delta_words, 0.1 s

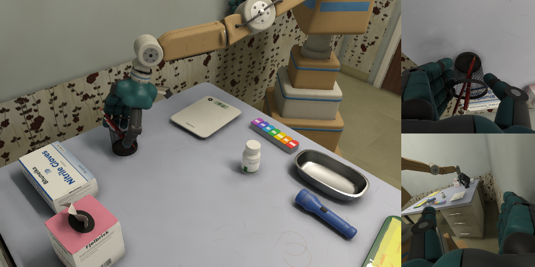R 258 520 1665, -55 7 -83, -78 33 54, 156, tips 0 -96 181, 43 93 184, 14 93 184, -14 93 184, -43 93 184. L -220 641 828, -33 93 -15, 41 -1 -91, 73, tips 0 52 180, 43 -47 183, 14 -47 183, -14 -47 183, -43 -47 183. Camera 714, 2 62 79, 100 -3 0

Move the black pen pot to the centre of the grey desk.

R right 0 tipaway 0i500500500m500500500r500500500l500500500 L right 0 tipaway 0 close 15t500496500i500502500m500502500r500502500l500502500
